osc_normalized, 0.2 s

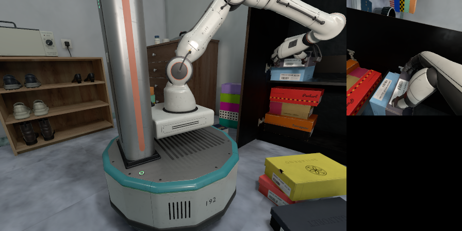R 751 -90 606, 84 32 -44, -36 93 -1, 100, tips 21 4 178, 30 124 178, 6 126 178, -17 129 172, -39 130 154. Base. Camera -289 -635 614, 42 86 -31, 89 -45 -4

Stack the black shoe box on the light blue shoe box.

[0.047, 0.016, 0.001, 0.000, 0.000, 0.000, -0.55, 0.000, -0.031, -0.006, 0.000, 0.022, 0.000, 0.000, 0.012, 0.000, 0.000, 0.000, 0.000, 0.000, 0.000, 0.000, 0.000, 0.000, 0.000]
